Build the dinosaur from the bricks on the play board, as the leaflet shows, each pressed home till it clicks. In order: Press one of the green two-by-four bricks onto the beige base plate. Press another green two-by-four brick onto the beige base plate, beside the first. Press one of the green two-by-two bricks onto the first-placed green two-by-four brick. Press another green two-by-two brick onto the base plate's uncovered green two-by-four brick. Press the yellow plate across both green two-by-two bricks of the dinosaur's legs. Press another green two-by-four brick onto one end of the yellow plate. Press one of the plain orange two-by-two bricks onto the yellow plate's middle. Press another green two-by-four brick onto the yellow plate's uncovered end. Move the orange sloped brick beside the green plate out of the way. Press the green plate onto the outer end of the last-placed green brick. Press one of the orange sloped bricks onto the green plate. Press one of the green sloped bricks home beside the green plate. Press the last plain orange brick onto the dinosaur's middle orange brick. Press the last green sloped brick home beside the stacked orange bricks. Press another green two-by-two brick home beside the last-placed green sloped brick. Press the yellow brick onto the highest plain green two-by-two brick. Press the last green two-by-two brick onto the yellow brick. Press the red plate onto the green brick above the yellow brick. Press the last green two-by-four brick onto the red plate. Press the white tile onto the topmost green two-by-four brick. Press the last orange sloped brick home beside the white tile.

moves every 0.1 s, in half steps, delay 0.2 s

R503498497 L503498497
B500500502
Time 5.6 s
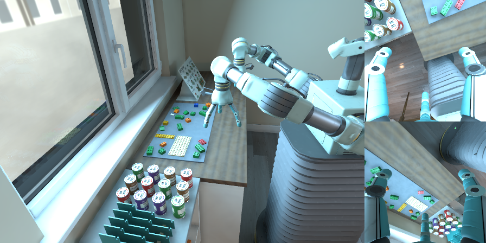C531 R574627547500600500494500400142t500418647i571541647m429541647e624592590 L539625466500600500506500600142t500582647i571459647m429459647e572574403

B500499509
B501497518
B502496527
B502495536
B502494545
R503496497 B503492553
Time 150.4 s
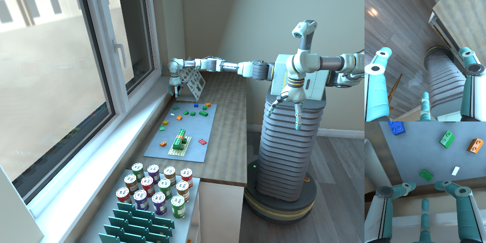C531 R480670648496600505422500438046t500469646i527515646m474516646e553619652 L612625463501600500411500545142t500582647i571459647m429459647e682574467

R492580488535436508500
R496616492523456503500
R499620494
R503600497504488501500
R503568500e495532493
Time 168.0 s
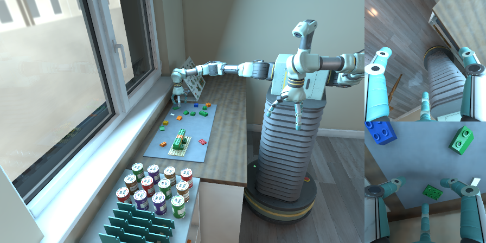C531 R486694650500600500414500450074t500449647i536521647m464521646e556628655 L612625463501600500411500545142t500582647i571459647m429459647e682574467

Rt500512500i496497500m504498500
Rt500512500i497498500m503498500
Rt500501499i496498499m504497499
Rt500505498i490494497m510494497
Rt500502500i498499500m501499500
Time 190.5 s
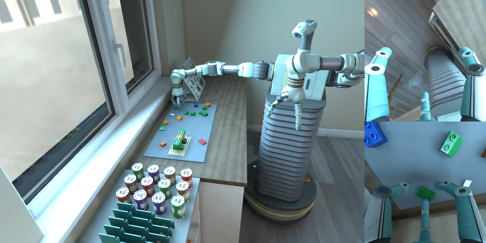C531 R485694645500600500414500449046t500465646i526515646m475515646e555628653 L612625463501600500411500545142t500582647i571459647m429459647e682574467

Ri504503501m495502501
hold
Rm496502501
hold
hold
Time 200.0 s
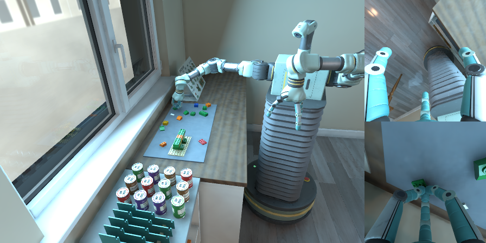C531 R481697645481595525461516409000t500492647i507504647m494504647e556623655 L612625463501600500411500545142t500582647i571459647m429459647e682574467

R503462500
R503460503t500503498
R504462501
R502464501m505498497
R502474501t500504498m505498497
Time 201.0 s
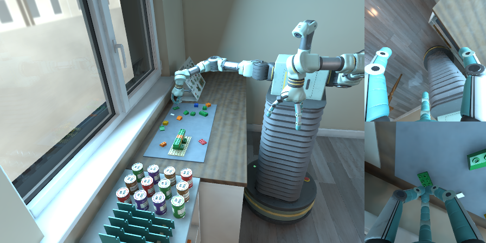C531 R481687645481595524461516409000t500492646i507503647m494503647e557620656 L612625463501600500411500545142t500582647i571459647m429459647e682574467

Rt500501500i500500499m501500499
Rt500481506i516509505m484510505
Rt500458508i533519508m465521508
Rt500443503i551530503m442534501
Rt500449495i547527496m454526497
Rt500469493i532519493m472516494
Rt500483494i517510494m485508494
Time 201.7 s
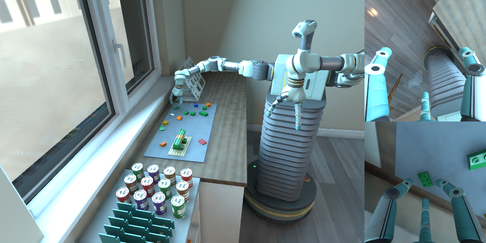C531 R481687645481595525461516409076t500451655i538521654m461523655e557620656 L612625463501600500411500545142t500582647i571459647m429459647e682574467

Rt500492497
Rm496502497
hold
Rt500513500i493497499m507496499
Rt500514500i490495500m510494500
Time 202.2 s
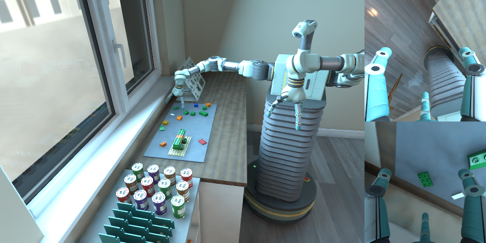C531 R481687645481595525461516409142t500417646i571540647m429541647e557620656 L612625463501600500411500545142t500582647i571459647m429459647e682574467

Rt500511500i490495500m510494500
Rt500507500i490494500m510494500
Rt500506500i490494500m510494500
Rt500505500i491494500m510494500
Rt500506500i490494500m510494500
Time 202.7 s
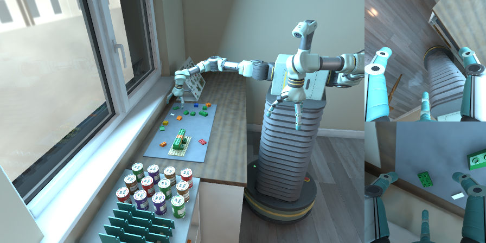C531 R481687645481595525461516409120t500432647i559534647m442534647e557620656 L612625463501600500411500545142t500582647i571459647m429459647e682574467

Rt500507500i490494500m510494500
Rt500508500i490494500m510494500
Rt500508500i490494497m510494496
Rt500508500i490494493m510494492
Rt500509500i490494489m511494487
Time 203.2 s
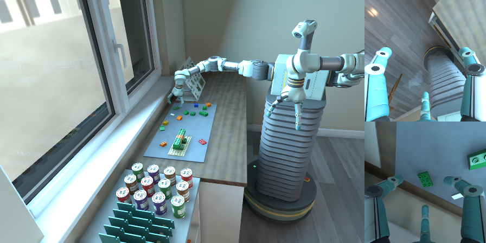C531 R481687645481595525461516409088t500443647i543525647m457524647e557620656 L612625463501600500411500545142t500582647i571459647m429459647e682574467

Rt500509498i495497493m504498494
Rt500511493i496498494m504498494
Rt500512489i497499496
Rt500511489i499500499m501500500
Rt500507498i496498498m504498498
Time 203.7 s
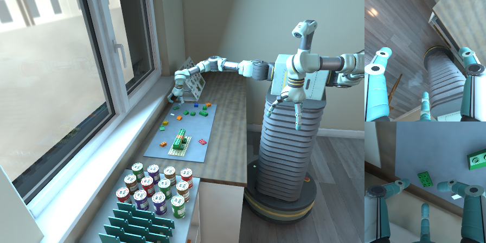C531 R481687645481595525461516409058t500457644i530517636m470517635e557620656 L612625463501600500411500545142t500582647i571459647m429459647e682574467

Rt500498502i500500499m500500499
Rt500500499
Rt500502497i498499498m501499499
Rt500502496i500500499m499500500
hold
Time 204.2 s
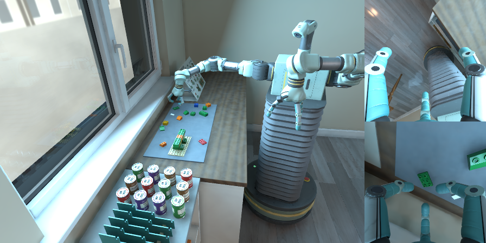C531 R481687645481595525461516409049t500466637i527516633m473516633e557620656 L612625463501600500411500545142t500582647i571459647m429459647e682574467

Ri501501501
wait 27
R503488500
R503472500
R504440501497502500500
R504402501496506499500
R507384504488520498500e497464497
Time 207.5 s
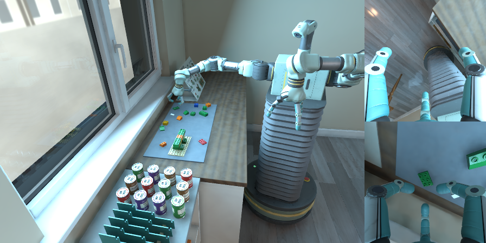C531 R481686645481595525461516409048t500468633i527516633m472516632e557619656 L612625463501600500411500545142t500582647i571459647m429459647e682574467

R510388503480538496500e491474492
R515416504469560493500e489486488
R516448505462576490500
R516480505462582487500
R516504505466576485500
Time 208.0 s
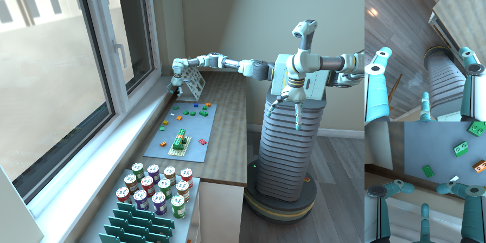C531 R482668645487598517444507418048t500468633i527516633m472516632e557614657 L612625462501600500411500545142t500582647i571459647m429459647e682574467

R513536503475560487500
R512572502482540490500
R507604501491522495500
R506624502e498562493
R504618501e493564489
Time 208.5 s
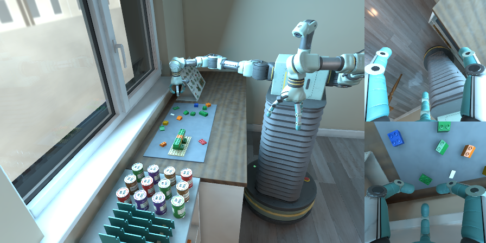C531 R485673645500600501415500447048t500468633i527516633m472516632e555616655 L612625463501600500411500545142t500582647i571459647m429459647e682574467

R504596501e495550491
R503564500e493536489
R503534500e498518493
hold
hold
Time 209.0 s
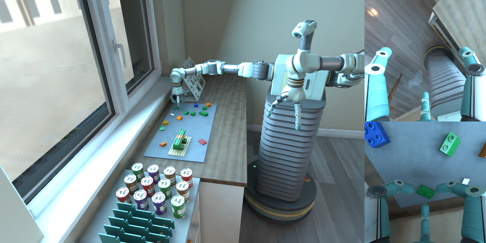C531 R485692645500600500414500449048t500468633i527516633m472516632e555626654 L612625463501600500411500545142t500582647i571459647m429459647e682574467

hold
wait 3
R494496508
R485496516
R475496521
R473500524
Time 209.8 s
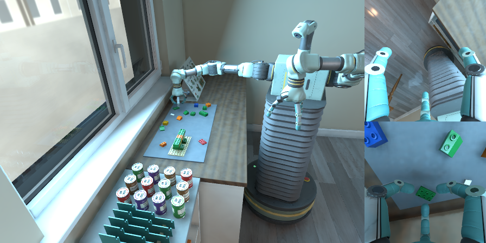C531 R485694645500600500414500449048t500468633i527516633m472516632e555627653 L612625463501600500411500545142t500582647i571459647m429459647e682574467

R478510518
R488524511
R496536505
R502542501
R504538501
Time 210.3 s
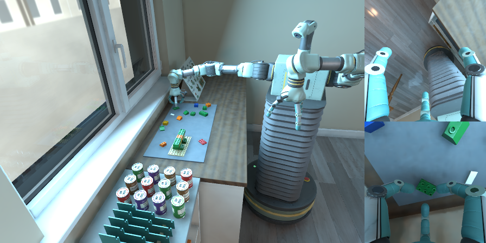C531 R480695649500600500414500449048t500468633i527516633m472516632e550626648 L612625463501600500411500545142t500582647i571459647m429459647e682574467

R503528500
R504516501
R503506500
hold
Rt500504500i497498500m504498500
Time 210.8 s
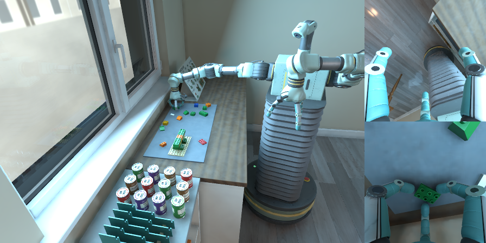C531 R480702649500600500414500449048t500468633i527516633m472516632e549629646 L612625463501600500411500545142t500582647i571459647m429459647e682574467

Rt500511500i490494500m510494500
R504496501i490494500m510494500
Ri495497500m504498500
Rt500501498i497499497m503499498
Rt500503497i493497495m507497495
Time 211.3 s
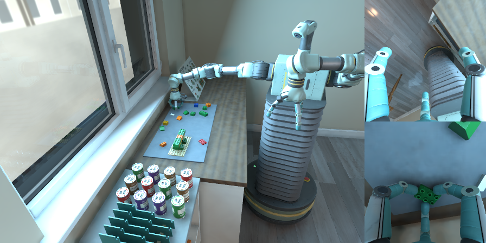C531 R480703649500600500414500449034t500476633i522513634m478512633e549629646 L612625463501600500411500545142t500582647i571459647m429459647e682574467

Rt500506496i489494493m511495493
Rm511494493
Ri488495493
hold
Rm512497494
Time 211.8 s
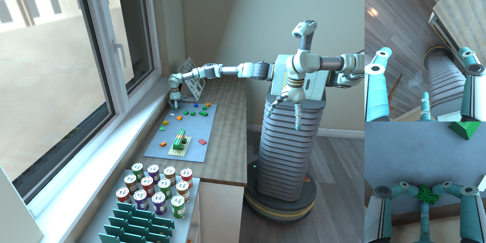C531 R480703649500600500414500449032t500477632i522511633m478511633e549629646 L612625463501600500411500545142t500582647i571459647m429459647e682574467

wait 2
R504492501i488497493m513498494
R506486499
R513478497
R522470492i487497493
R535462482t500503499
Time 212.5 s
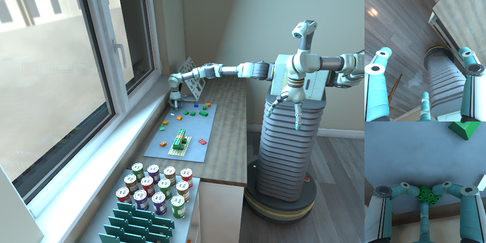C531 R480702649500600500414500449031t500479631i522511633m478511632e549629647 L612625463501600500411500545142t500582647i571459647m429459647e682574467

R542456470e537494540
R537450458500496500500m513498493
R526442446500492500500
R516422417500484500500t500502499
R511402385498476499500
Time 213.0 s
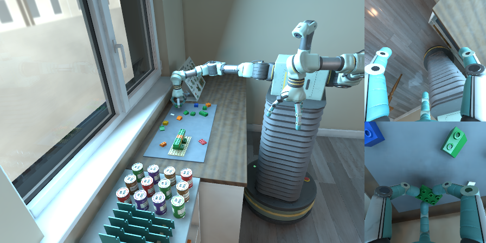C531 R485695644500600500414500449031t500479632i522512633m478511632e555628653 L612625463501600500411500545142t500582647i571459647m429459647e682574467

R511406354498468499500i487497493
R515424336498464499500m514499493e457472457
R516454329500462500500e451482447
R515474326500462500500e445488434
R514488325500462500500t500501499i487498493e441488423
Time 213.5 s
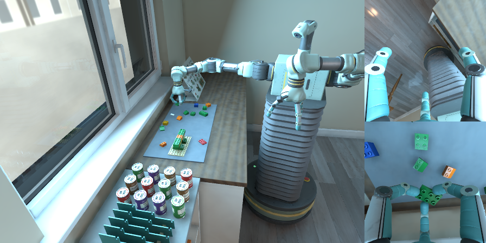C531 R487681621500600500424500435031t500479632i522512633m478511632e553621652 L612625462501600500411500545142t500582647i571459647m429459647e682574467

R514494325498462499500e437488413
R514496325498462499500t500501500i486498493
R515496324498462499500
R515496324498462499500
R515496324498462499500
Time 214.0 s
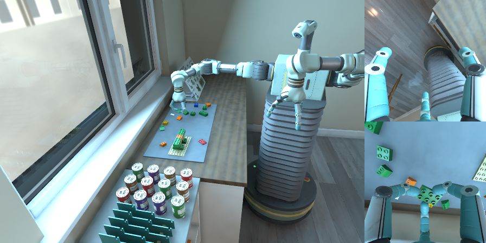C531 R489679589500600500442501418031t500479632i522512633m478511632e542619638 L612625463501600500411500545142t500582647i571459647m429459647e682574467

R512496327500462500500m514499493
R513496332500462500500e456480364
R511498357499468502500t500500499e468484378
R513504386497476500500t500499500e477486401
R509514429497484500500
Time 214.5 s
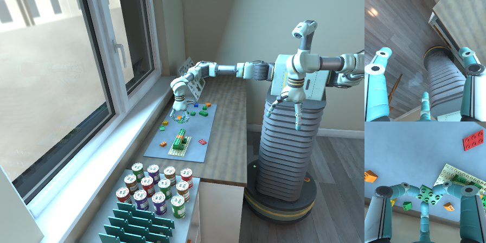C531 R491679556501600501464501407031t500479632i522512633m478511632e532615616 L612625462501600500411500545142t500582647i571459647m429459647e682574467

R506520461t500504497i489495493m511495494
R504518485i489495494
hold
Rt500504498m511496494
hold
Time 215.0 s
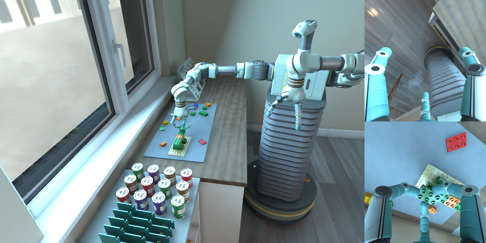C531 R492682544501600500473500404031t500479631i522511632m478510632e529614604 L612625463501600500411500545142t500582647i571459647m429459647e682574467

hold
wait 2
R503498503500500503500
R503498503502500504500
R503502503
R503504503m512497494
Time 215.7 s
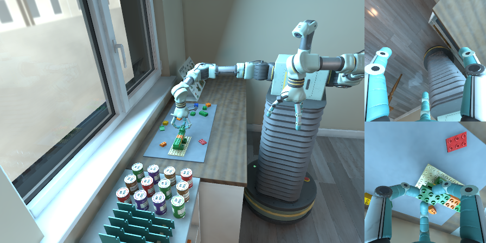C531 R493683544501600500473500404030t500479631i522511632m478510632e529614604 L612625462501600500411500545142t500582647i571459647m429459647e682574467

R502506501
R502508501
hold
hold
Rt500503499i488497494
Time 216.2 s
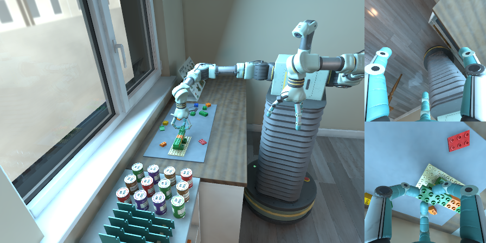C531 R492684544499600500473500404030t500479631i522511632m478510632e529615604 L612625462501600500411500545142t500582647i571459647m429459647e682574467

hold
hold
hold
Rm512498494
hold
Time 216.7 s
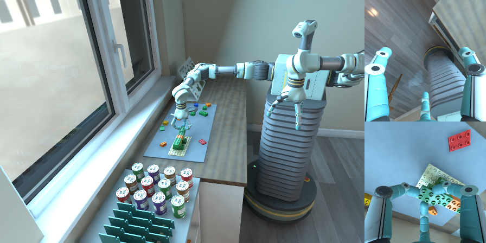C531 R492684544499600500473500404030t500479631i522510632m478510632e529615604 L612625462501600500411500545142t500582647i571459647m429459647e682574467

hold
Rt500501499i494498497m506499497
R504496501t500499500i499500500m501500500
Rt500498500i501501500m499501500
Rt500497500i503502500m497502500
Rt500496500i504502500m496502500
Rt500493501i505503500m495504500
Rt500493501i503503500m497503500
R502496501t500495501m499503500
hold
R502496501i500501500
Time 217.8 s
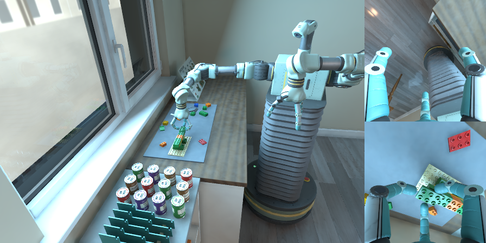C531 R493684544500600501473500404043t500472632i527514632m473514632e529615604 L612625463501600500411500545142t500582647i571459647m429459647e682574467

R503490500
R503484500
R503478500
R504476501
R503480503
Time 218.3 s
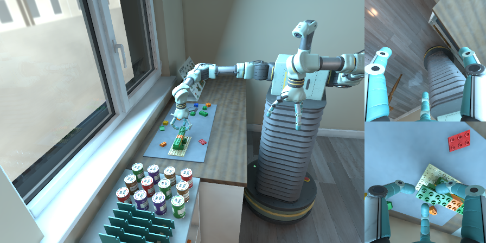C531 R492684544500600500473500404046t500469632i527515633m473515632e529615604 L612625462501600500411500545142t500582647i571459647m429459647e682574467

hold
hold
hold
hold
R503496500t500503500i496498500m504498500
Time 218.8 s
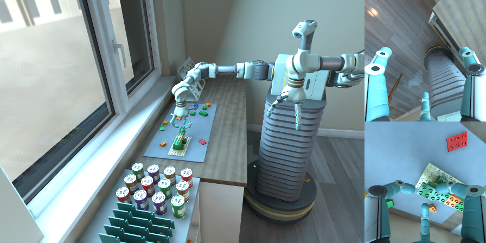C531 R492681544499600500473500404046t500469632i527515633m473515632e530614604 L612625462501600500411500545142t500582647i571459647m429459647e682574467

R501496498498500499500
R501494496t500504500i496498500m504498500
R502494494t500505500i496498500m504498500
R501494493i496498500m504498500
R501494493t500503500i496498500m504498500
R501494493t500503500i496497500m504498500
